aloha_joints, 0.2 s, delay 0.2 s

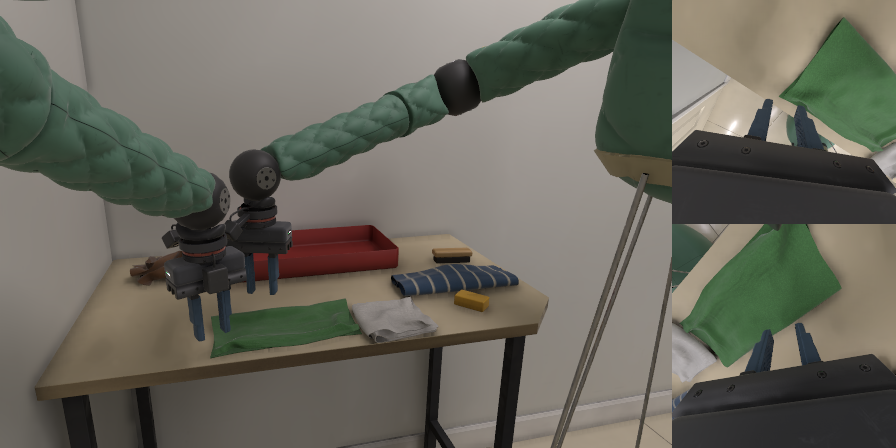R joints 70 -1 -103 81 72 -75 -44, 646 282 65, -1 -1 -100, 76 65 -1, 32. L joints 60 69 -95 113 65 -64 48, 584 413 52, 0 -2 -100, -5 -100 2, 32. Torso joints 866. Base. Camera -55 697 417, 73 -62 -28, -65 -76 0
[1.048, 1.199, -1.666, 1.974, 1.140, -1.114, 0.831, 0.29, 1.218, -0.015, -1.798, 1.410, 1.250, -1.311, -0.777, 0.29, 0.866, 0.000, 0.000, 0.000]

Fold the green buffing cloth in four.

[1.050, 1.182, -1.678, 1.955, 1.151, -1.094, 0.563, 0.29, 1.210, -0.104, -1.806, 1.262, 1.287, -1.302, -1.076, 0.29, 0.866, 0.000, 0.000, 0.000]
